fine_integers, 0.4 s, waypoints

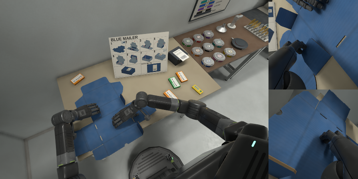R 423 82 -2, 0 2 -100, -2 100 2, 96, tips 12 -35 107, 21 130 107, 5 130 108, -13 131 105, -31 125 83. L 563 306 38, 37 14 -92, 0 99 15, 96, tips 15 36 106, 23 -133 105, 4 -131 108, -13 -131 104, -31 -125 83. Base. Camera 157 176 885, 45 -24 -86, -45 -89 1
42336,8191,-193,-315,31384,255,9600,1196,-3477,10698,2146,12989,10671,546,12999,10825,-1265,13102,10465,-3110,12502,8328,56257,30566,3791,372,27524,2149,9600,1492,3608,10620,2307,-13257,10487,408,-13063,10790,-1269,-13069,10433,-3111,-12509,8318,0,0,0

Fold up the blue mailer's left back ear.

42243,7877,-835,-200,31447,268,9600,1898,-3553,10664,2140,12992,10665,341,12627,11038,-1261,13113,10458,-3111,12549,8359,56309,31575,8470,350,27508,2375,9600,1511,3605,10651,2105,-11568,11494,398,-13024,10787,-1265,-13070,10428,-3113,-12558,8349,5,3,0
